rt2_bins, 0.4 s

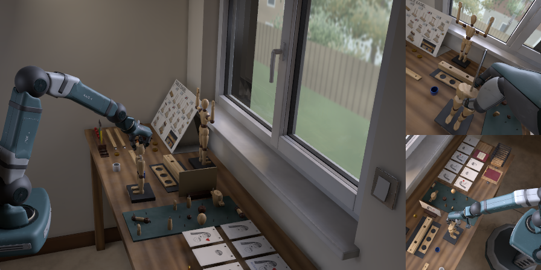R 490 352 221, -7 34 -94, 98 20 0, 13, tips 15 27 124, 15 66 125, 7 45 63. Base. Camera 342 -1376 1004, 21 90 -39, 98 -21 4

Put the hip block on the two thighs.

0 128 128 121 128 128 128 255 128 128 128 128 128 128 128 128 128 128 128 128
